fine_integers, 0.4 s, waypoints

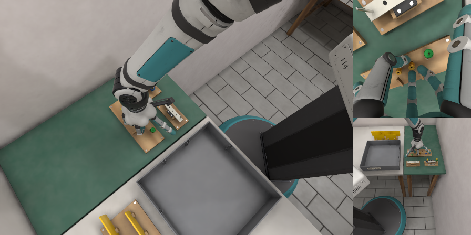R 655 -9 811, 0 0 -100, 63 78 0, 23, tips 0 -20 147, 108 -35 133, 12 16 147, -12 16 146, -113 -37 129. Camera 560 228 1458, -3 -37 -93, -100 -1 4
65470,-930,81092,-10454,-29594,36,2347,0,-1969,14688,10836,-3498,13331,1173,1591,14652,-1163,1594,14639,-11294,-3687,12902

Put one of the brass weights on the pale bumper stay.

65489,-836,81078,-10455,-29599,34,1285,0,-1324,14691,11137,-3588,13022,923,1241,14652,-863,1194,14639,-11275,-3714,12886
